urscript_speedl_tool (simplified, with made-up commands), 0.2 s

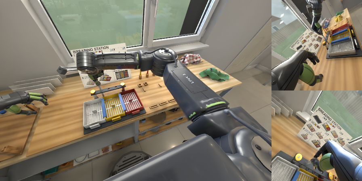R -233 379 406, 0 100 3, -32 -3 95, 0, tips 15 35 124, 16 54 126, 6 45 63, -10 43 56, -22 42 51. L -474 390 233, 14 97 21, -55 25 -80, 41, tips 15 -19 124, 24 -75 125, 6 -75 125, -10 -40 66, -21 -39 59. Base. Camera 1370, 0 75 66, 100 0 0

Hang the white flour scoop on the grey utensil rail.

right: speedl(in_tool([0.002, 0.003, 0.024, 0.00, 0.00, 0.00]), a=5)
right: rq_move(255)
right: set_thumb([0.000, 0.000, 0.000])
right: set_index([0.000, 0.000, 0.000])
right: set_middle([0.000, 0.000, 0.000])
right: set_ring([0.000, 0.000, 0.000])
right: set_little([0.000, 0.000, 0.000])
left: speedl(in_tool([0.000, 0.000, 0.000, 0.00, 0.00, 0.00]), a=5)
left: rq_move(145)
left: set_thumb([0.000, 0.000, 0.000])
left: set_index([0.000, 0.000, 0.000])
left: set_middle([0.000, 0.000, 0.000])
left: set_ring([0.000, 0.000, 0.000])
left: set_little([0.000, 0.000, 0.000])
set_base([0.000, 0.000, 0.00])
